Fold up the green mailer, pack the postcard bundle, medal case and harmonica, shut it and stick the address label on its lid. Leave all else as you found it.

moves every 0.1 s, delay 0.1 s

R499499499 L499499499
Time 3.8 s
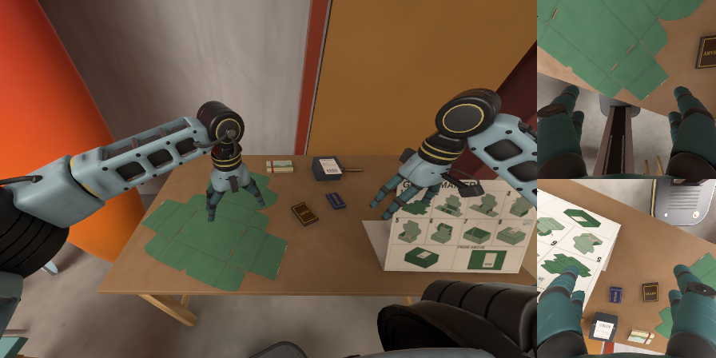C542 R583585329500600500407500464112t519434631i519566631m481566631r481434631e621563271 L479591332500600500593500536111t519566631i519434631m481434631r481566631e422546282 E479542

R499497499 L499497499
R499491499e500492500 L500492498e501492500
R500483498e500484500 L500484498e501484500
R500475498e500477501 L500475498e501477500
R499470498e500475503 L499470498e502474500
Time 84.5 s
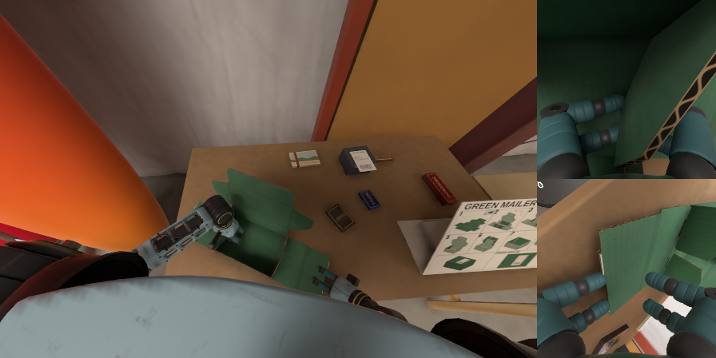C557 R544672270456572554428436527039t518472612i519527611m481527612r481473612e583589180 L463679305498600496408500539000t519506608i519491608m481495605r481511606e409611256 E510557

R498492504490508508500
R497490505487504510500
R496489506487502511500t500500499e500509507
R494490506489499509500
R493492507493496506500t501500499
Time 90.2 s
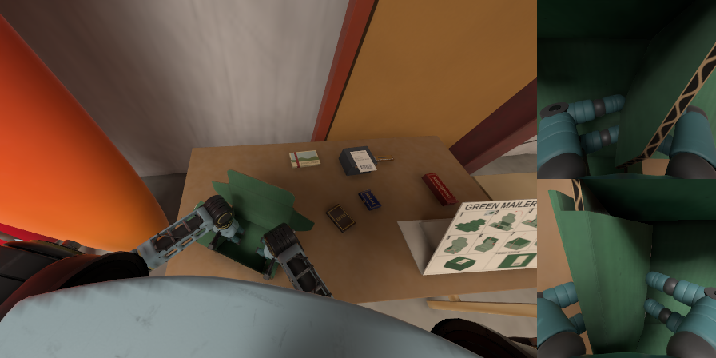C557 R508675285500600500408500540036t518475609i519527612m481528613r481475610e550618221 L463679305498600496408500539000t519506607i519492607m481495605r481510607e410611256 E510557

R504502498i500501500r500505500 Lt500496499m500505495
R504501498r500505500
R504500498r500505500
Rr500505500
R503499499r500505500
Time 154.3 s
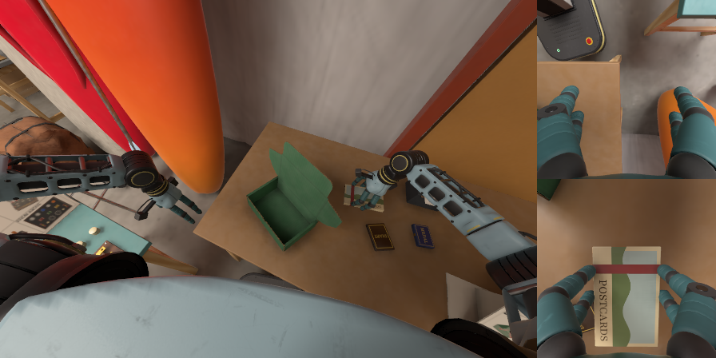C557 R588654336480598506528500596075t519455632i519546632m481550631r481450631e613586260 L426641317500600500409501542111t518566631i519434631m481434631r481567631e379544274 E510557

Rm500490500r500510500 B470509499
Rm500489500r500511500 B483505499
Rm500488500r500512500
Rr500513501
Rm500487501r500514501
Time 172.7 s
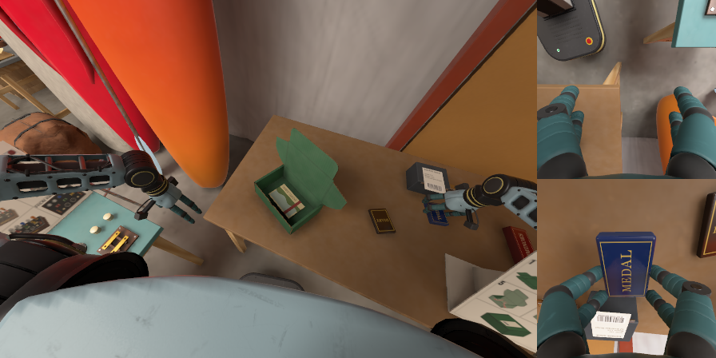C557 R656654323504598520402500519050t518467631i519533631m481533631r481467631e624568248 L426641317500600500409500542111t518566631i519434631m481434631r481567631e379543274 E510557

hold
R477496492499501503500
R455492485497502505500
R439489478496503507500
R436487475496503507500
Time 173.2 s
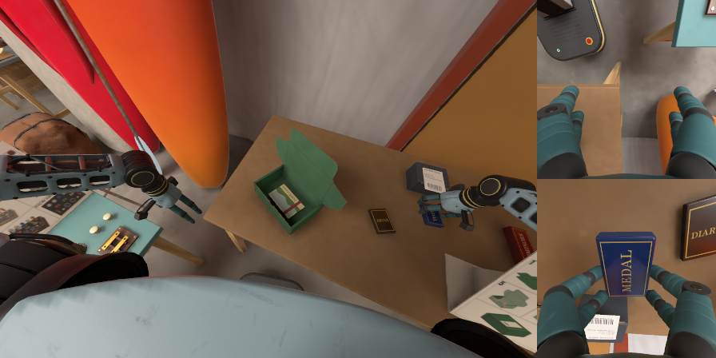C557 R646653320501598519402497521050t518467631i519533631m481533631r481467631e625566245 L426641316500600499409500542111t518566631i519434631m481434631r481567631e378543274 E510557

R436485473496503508500
R436483472495504508500
R437482470495504508500
R438481469495504507500
R438480469495505507500
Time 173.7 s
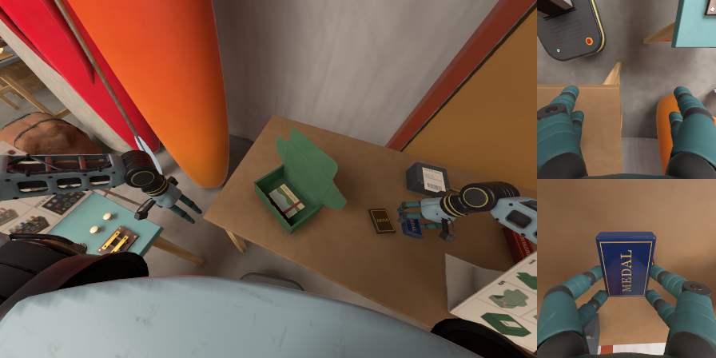C557 R619646309492599513404489527050t518467631i519533631m481533631r481467631e628559233 L426641317500600499409500542111t518566631i519434631m481434631r481567631e379543274 E510557

R438480469494505506500
R438479471494506506500
R438479472494507505500
R436480475494508504500
R435481479495509503500
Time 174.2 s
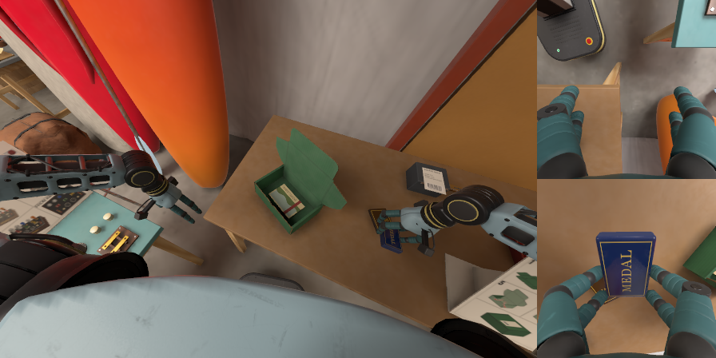C557 R593638296486599507408485536050t518467631i519533631m481533631r481467631e628555227 L426641317500600499409500542111t518566631i519434631m481434631r481567631e379543274 E510557

R433483486495511501500
R432486494496512499500e497521540
R432492506497514497500e490531559
R434498517498514495500
R438504529500515493500
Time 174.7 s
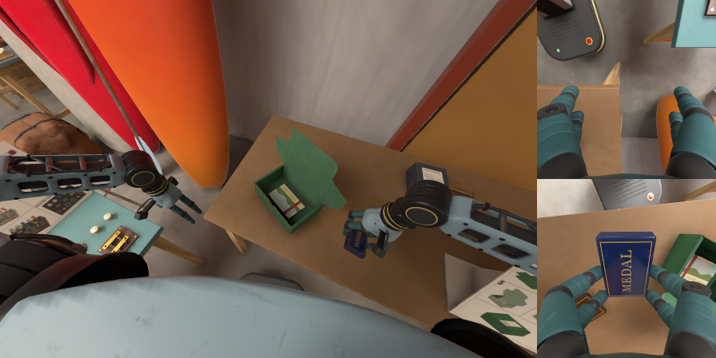C557 R564632294489599503416489553050t518467631i519533631m481533631r481467631e628562239 L426641317500600500409500542111t518566631i519434631m481434631r481567631e379544274 E510557

R443509537501515492500
R449513545503515491500
R454517549504514491500
R460520552505514491500
R464522554506513491500
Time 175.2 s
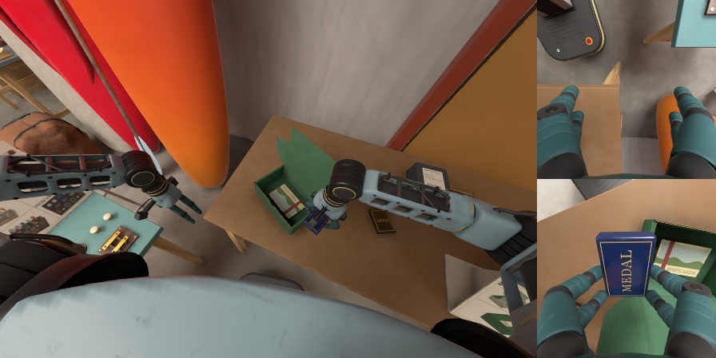C557 R541637311503600505429498570050t518467631i519533631m481533631r481467631e610578271 L426642316500600500409500542111t518566631i519434631m481434631r481567631e379543274 E510557

R468523556507512491500
R472523554507510491500
R481516538506507494500
hold
hold
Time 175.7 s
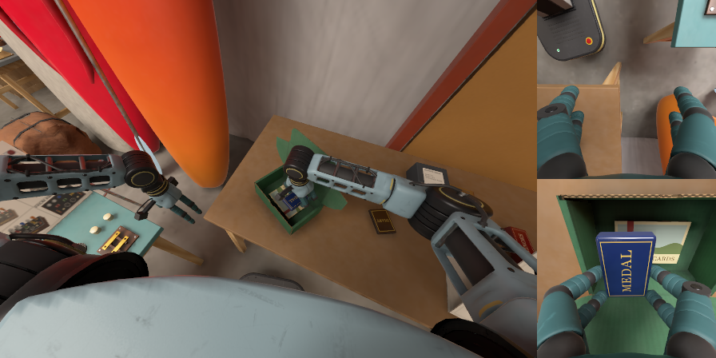C557 R529646332517598511440501580050t518467631i519533631m481533631r481467631e586583287 L426642316500600499409501542111t518566631i519434631m481434631r481567631e380543273 E510557

hold
hold
hold
hold
R501500500
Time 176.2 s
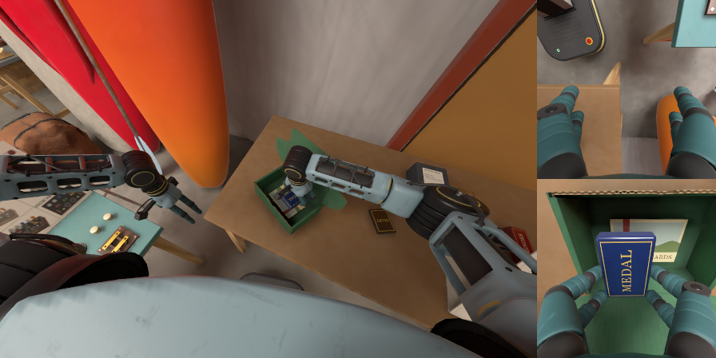C557 R529647333517598512441500580050t518467631i519533631m481533631r481467631e585583287 L426642316500600500409501542111t518566631i519434631m481434631r481567631e379543274 E510557

R502501499
hold
hold
hold
hold
R501512500e496501501
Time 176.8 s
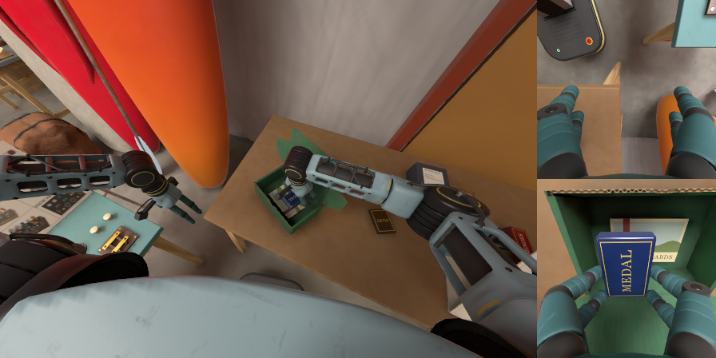C557 R529647333517598512441500580050t518467631i519533631m481533631r481467631e585584287 L426642316500600500409501542111t518566631i519434631m481434631r481567631e379543274 E510557

R501524500
R501536500
R500538499
R500535498
R501528499
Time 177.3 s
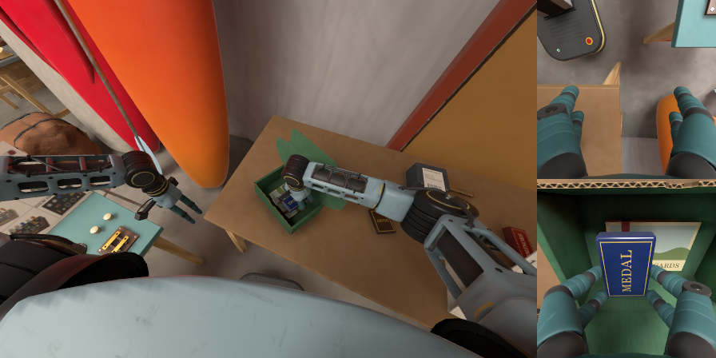C557 R529658334517598512441500581050t518467631i519533631m481533631r481467631e583587286 L426642316500600500409501542111t518566631i519434631m481434631r481567631e379544274 E510557

R501522498
R501517499
R500510498
hold
R500500499
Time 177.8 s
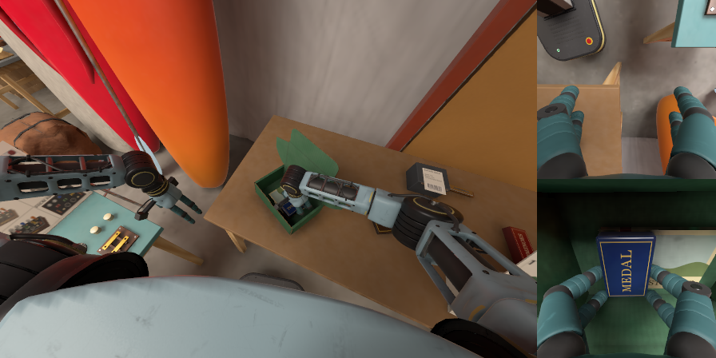C557 R529668334517598512441500581050t518467631i519533631m481533631r481467631e580590285 L426642316500600500409501542111t518566631i519434631m481434631r481567631e379544274 E510557

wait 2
R501500499t500511498i500481496m500481496r500519496
Rt500504499i500494499m500493499r500506499
Rt500499500i500501500m500501500r500499500
Rt500497500i500503500m500503500r500497500
Rt500495500i500505500m500505500r500495500
Rt500495500i500505500m500505500r500495500
Ri500505500
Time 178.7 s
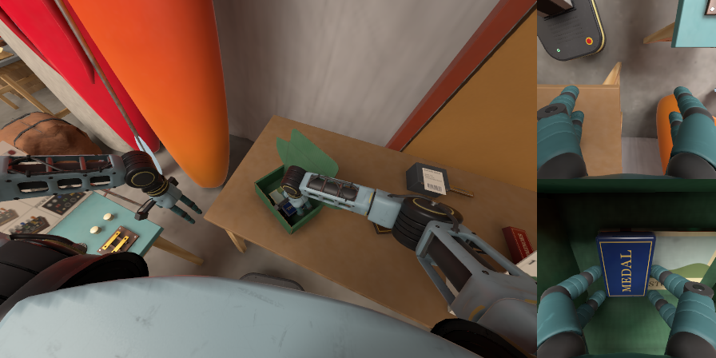C557 R529668334516598512441500580058t518462631i519536631m481537631r481463631e580591285 L426642316500600500409501542111t518566631i519434631m481434631r481567631e379544274 E510557

Rt500499500i500505500m500502500r500498500
hold
R500499499
hold
R501497499i500500501
R501497499i500498500
hold
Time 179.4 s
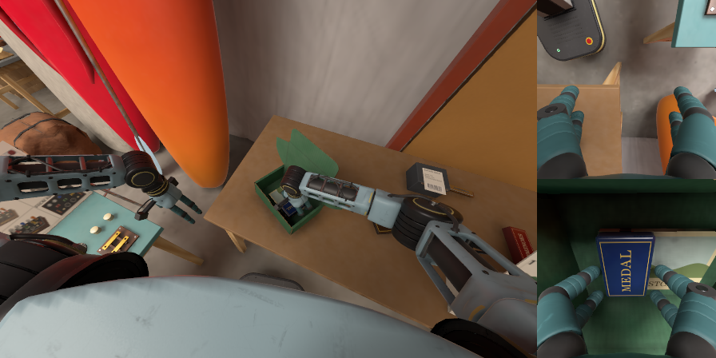C557 R529668334517598512441500580065t518460631i519542631m481539631r481460631e580591285 L426642316500600500409501542111t518566631i519434631m481434631r481567631e379544274 E510557

hold
Ri500499500
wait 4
R501499498
hold
hold
R501499499
hold
hold
R500485499 L495486516500485500500
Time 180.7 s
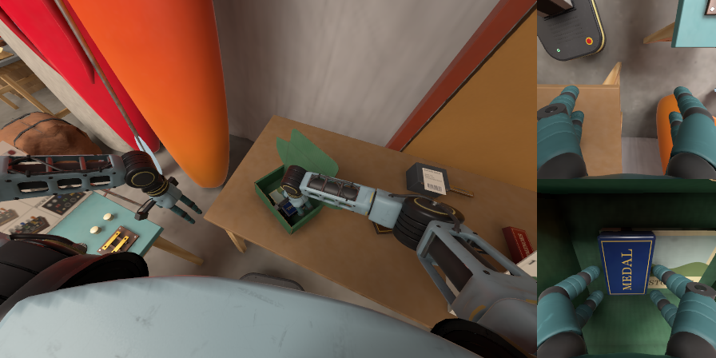C557 R529667333517598512441500580063t518460631i519540631m481539631r481460631e580590285 L426642316500600500409501542111t518566631i519434631m481434631r481567631e379544274 E510557

R500469499 L489472533500471500500
R500450499e512481508 L485462546500460500500e500506502
R501439498500501500500e514477509 L483460548500457501500
R501432495501502503500e519476506 L483459548500456501500
R501432490502503507500e523479501 L484459549501457501500
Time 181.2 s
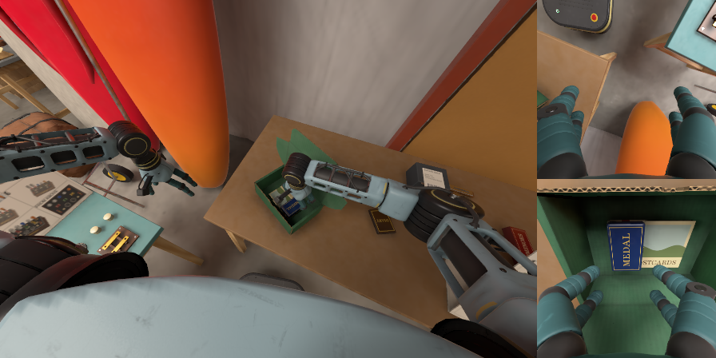C557 R529650333516598513441499581063t518460631i519540631m481540631r481460631e585585286 L420629332500600499400500497111t518566631i519434631m481434631r481567631e379544274 E510557

R502433486503504509500e525481497 L486458550501457500500
R503434484504504510500e525482495 L486458550501457500500
R505434483504503510500e524482493 L485458550501457500500
R507434483505502509500e525481492 L485461547501459501500
R511435483507501509500 L491473532501472501500
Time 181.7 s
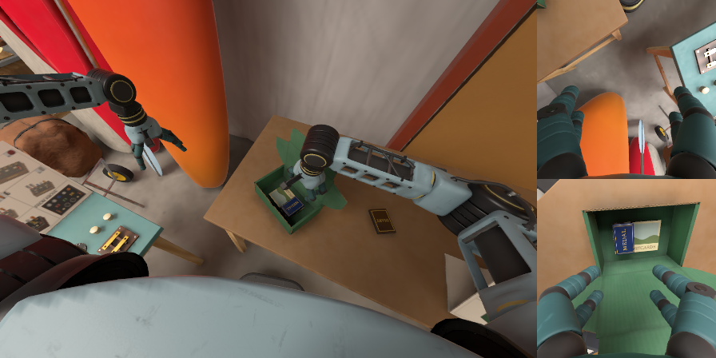C557 R530621328503598519446486583063t518460631i519540631m481540631r481460631e596577285 L413612354500600499423500436111t518566631i519434631m481434631r481567631e387532285 E510557

R517437485509500507500 L496486515501486500500
R526441488511499505500
R536447493512497501500 L500498499
R547460502511496497500
R555472513508496493500
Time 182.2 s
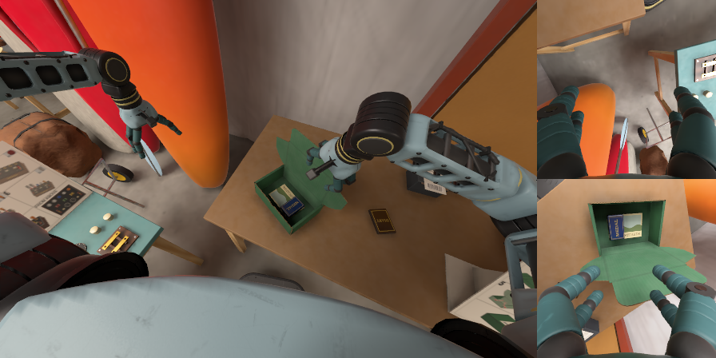C557 R539595323495594534446469578063t518460631i519540631m481540631r481460631e608568278 L411607360500600500436500423111t518566631i519434631m481434631r481567631e391528290 E510557

R558485524504498491500
R555492529500499490500
R538497522
R520498511499500496500
hold
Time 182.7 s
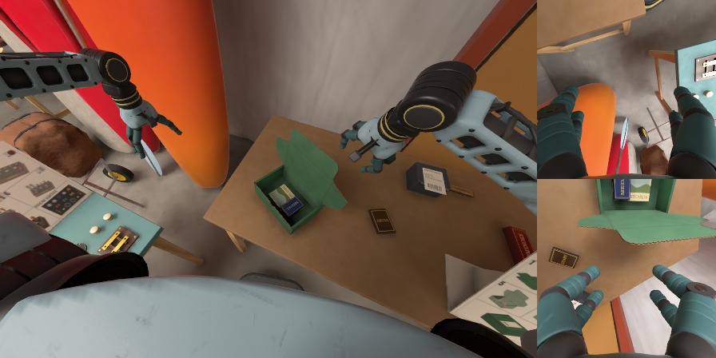C557 R560590333504593537440472575063t518460631i519540631m481540631r481460631e617562269 L411607361500600500436500423111t518566631i519434631m481434631r481567631e391528290 E510557

hold
hold
hold
hold
B501499498
B505494491
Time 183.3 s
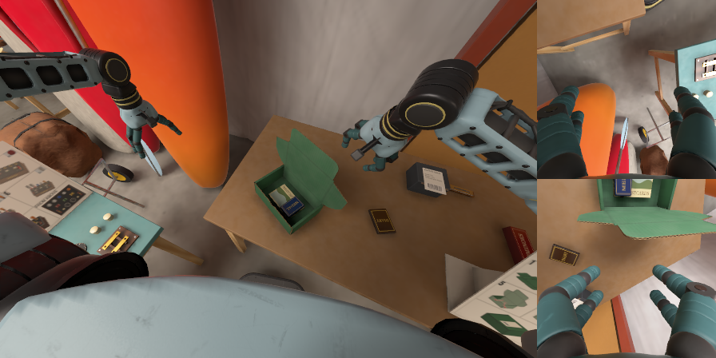C557 R561590333505593537440473575063t518460631i519540631m481540631r481460631e617562269 L411607360500600500436500423111t518566631i519434631m481434631r481567631e391528290 E510557

B510487482
B515480472
B520474462
B525467452
B529461445
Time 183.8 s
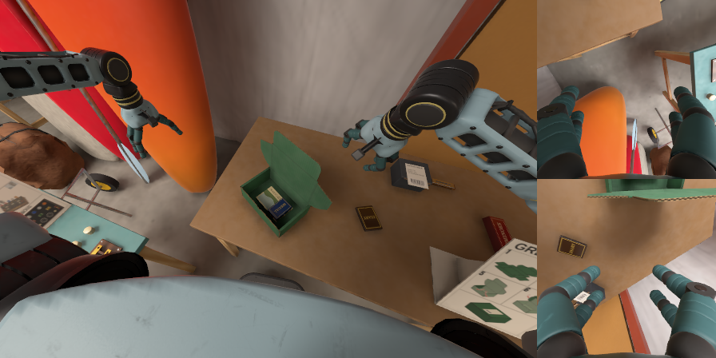C557 R562589334505593537440473576063t518460631i519540631m481540631r481460631e618562269 L412607361500600500436500423111t518566631i519434631m481434631r481567631e393528291 E510557

R501500498 B532456438
B535452432
B537448426
B539444422
B540442419
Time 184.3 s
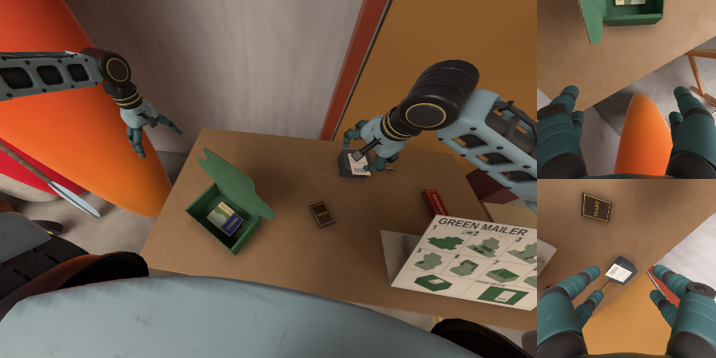C557 R562590333505593537440473576063t518460631i519540631m481540631r481460631e618562268 L412607360500600500436500423111t518566631i519434631m481434631r481567631e392528290 E510557

B541441418
B541441417
B540442418
B539443420
B538446424
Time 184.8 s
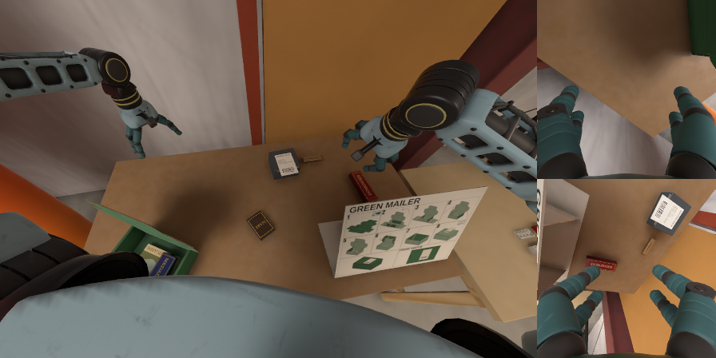C557 R561590333505593537440473576063t518460631i519540631m481540631r481460631e617562268 L411607360500600500436500423111t518566631i519434631m481434631r481567631e391528289 E510557

B536449429
B534454434
B531458441
B527464448
B522470457
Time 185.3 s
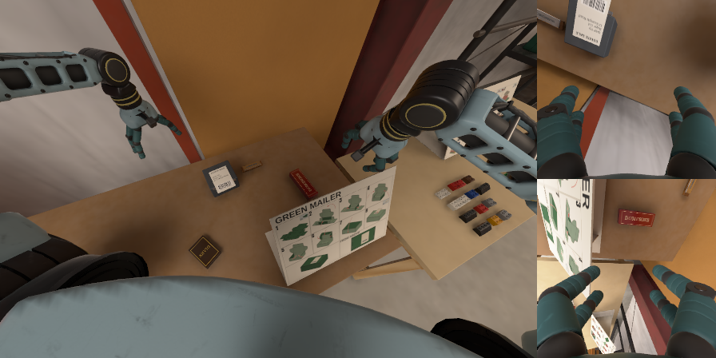C557 R561590333504593537440473575063t518460631i519540631m481540631r481460631e616562268 L411607360500600500436500423111t518566631i519434631m481434631r481567631e390528289 E510557

B518477466
B513483475
B508490485
hold
hold
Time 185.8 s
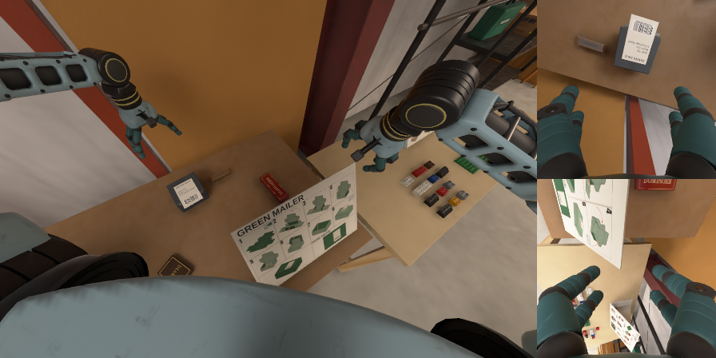C557 R561590333504593537440473575063t518460631i519540631m481540631r481460631e616562268 L411606360500600500436500423111t518566631i519434631m481434631r481567631e390528289 E510557

hold
hold
hold
hold
hold
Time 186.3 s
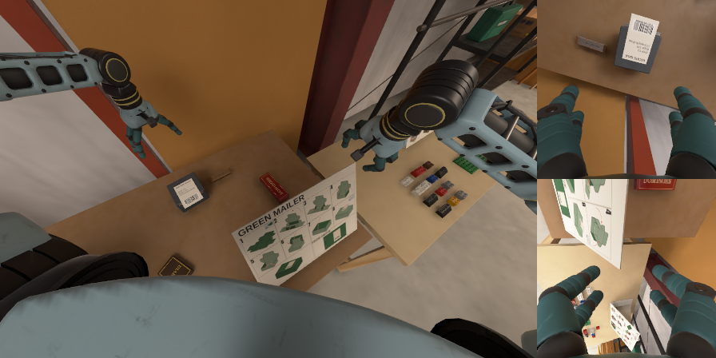C557 R561590333505593537440473576063t518460631i519540631m481540631r481460631e617562269 L411607361500600500436500423111t518566631i519434631m481434631r481567631e392528290 E510557

hold
hold
hold
hold
hold
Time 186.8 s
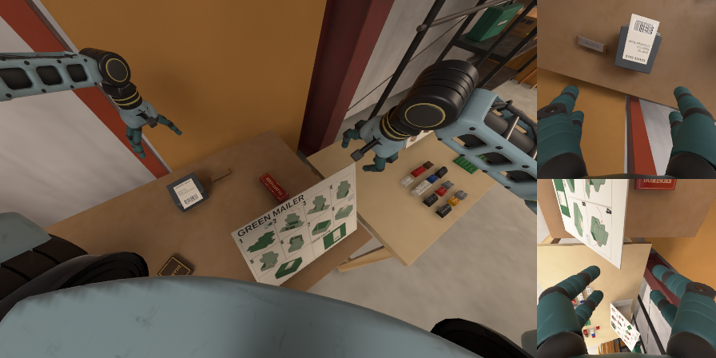C557 R561590333505593537440473575063t518460631i519540631m481540631r481460631e617562269 L411607360500600500436500423111t518566631i519434631m481434631r481567631e391528290 E510557

Le498506501
Le493516499
Le490524498
Le490527498
Le492526499
